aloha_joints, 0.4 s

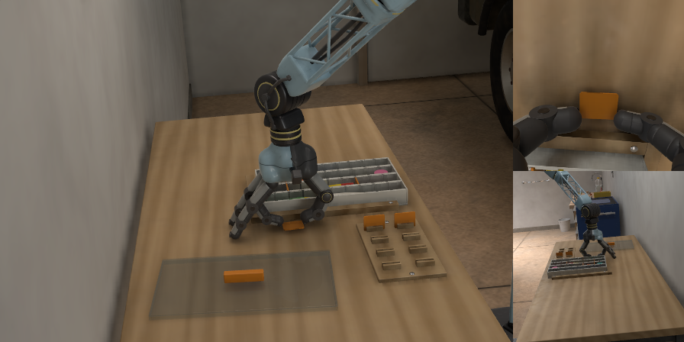R joints -33 88 -49 100 -84 -49 132, 658 -66 10, -1 0 -100, 93 -35 -1, 33, tips 0 -30 158, 30 117 163, 0 26 160, -30 114 165. Torso joints 811. Camera 1320 1208 723, -39 -84 -38, -89 45 -7
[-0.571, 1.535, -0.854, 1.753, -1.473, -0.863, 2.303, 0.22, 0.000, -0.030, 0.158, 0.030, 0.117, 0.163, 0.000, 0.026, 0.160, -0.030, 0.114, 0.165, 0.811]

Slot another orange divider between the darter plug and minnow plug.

[-0.585, 1.471, -0.887, 1.800, -1.531, -0.891, 2.316, 0.12, 0.000, -0.028, 0.157, 0.030, 0.111, 0.168, 0.000, 0.023, 0.159, -0.030, 0.110, 0.168, 0.811]
